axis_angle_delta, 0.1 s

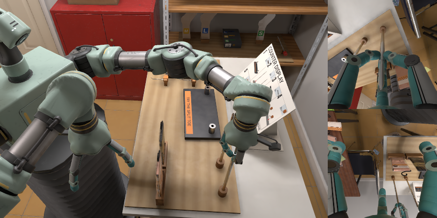R 379 -58 1170, 0 0 -100, 0 100 0, 142, tips 0 -82 147, 71 41 147, -71 41 147. L 647 217 1070, 0 1 -100, 50 -87 -1, 6, tips 0 11 146, 10 -7 146, -9 -5 146. Base. Camera 717 -245 1730, -39 56 -73, 83 56 -2

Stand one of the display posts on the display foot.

right position: 0.0 0.0 0.0
left position: 0.0 0.0 0.1; gripper: 0.0; thumb: 0.0 -1.3 -0.7; index: -1.7 1.0 -1.1; middle: 1.6 0.9 -1.1
base: 0.0 0.0 0.0
